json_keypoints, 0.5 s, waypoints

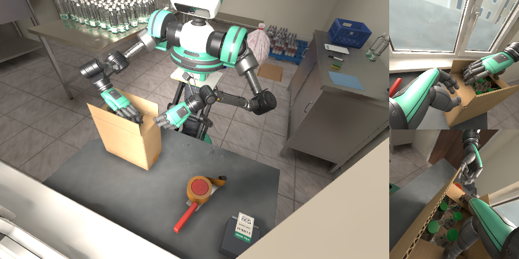R 535 -100 238, 6 -2 -100, 3 100 -1, 96, tips 16 -37 106, 21 130 107, 4 130 108, -12 131 104, -31 125 84. L 498 50 271, -2 -76 -65, -100 4 -1, 14, tips 15 -31 125, 23 -62 126, 6 -58 124, -10 -40 66, -21 -39 60. Base. Camera 968 372 792, -66 -23 -72, -41 91 8
{"right": {"points": [528.1, -97.9, 357.4, 533.4, -157.7, 238.4, 537.3, -41.8, 236.9], "thumb": [16.2, -37.0, 105.6], "index": [21.1, 129.8, 107.0], "middle": [3.6, 129.9, 108.1], "ring": [-12.4, 130.7, 104.4], "little": [-30.6, 124.8, 83.6]}, "left": {"points": [500.9, 140.7, 348.9, 481.0, 50.4, 270.6, 515.2, 49.1, 270.8], "thumb": [15.0, -30.7, 124.5], "index": [23.4, -62.3, 125.6], "middle": [5.6, -57.5, 123.7], "ring": [-9.9, -40.2, 66.2], "little": [-21.5, -39.2, 59.6]}, "base": [0.0, 0.0, 0.000]}

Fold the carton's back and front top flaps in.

{"right": {"points": [527.9, -98.3, 355.0, 533.5, -156.9, 235.4, 537.4, -40.9, 235.1], "thumb": [14.5, -36.0, 106.8], "index": [20.9, 130.1, 106.5], "middle": [4.6, 131.0, 108.1], "ring": [-12.3, 130.5, 104.1], "little": [-30.3, 124.9, 83.5]}, "left": {"points": [470.5, 105.9, 426.2, 456.9, 49.7, 319.7, 488.4, 37.5, 327.7], "thumb": [15.1, -30.9, 123.9], "middle": [6.6, -61.5, 124.7], "little": [-21.0, -39.3, 59.6]}, "base": [0.1, 0.0, 0.000]}
